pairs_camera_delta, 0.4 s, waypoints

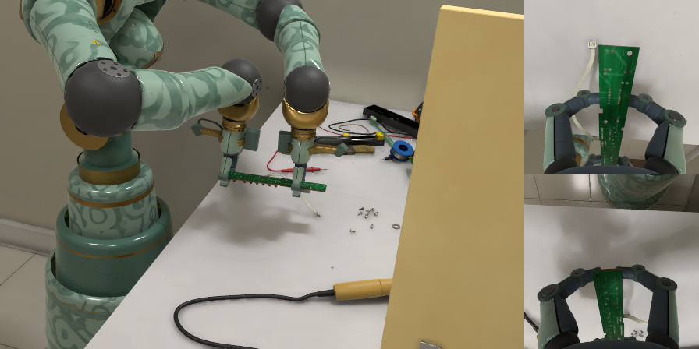R -55 12 968, -13 86 49, 20 -46 87, 9, tips 0 -13 84, 0 7 84. L 57 28 949, -4 88 48, -21 46 -86, 10, tips 0 13 84, 0 -8 84. Camera 528, 4 -88 -48

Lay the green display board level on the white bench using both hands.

R: position x=-15 y=+45 z=-11 rotation rx=+0.4 ry=-5.5 rz=-3.0 grip=-9 thumb thumb_x=+0 thumb_y=+5 thumb_z=-3 index index_x=+0 index_y=-9 index_z=-5 | L: position x=-13 y=+39 z=-1 rotation rx=+0.4 ry=-5.9 rz=-3.1 grip=-10 thumb thumb_x=+0 thumb_y=-6 thumb_z=-3 index index_x=+0 index_y=+10 index_z=-5
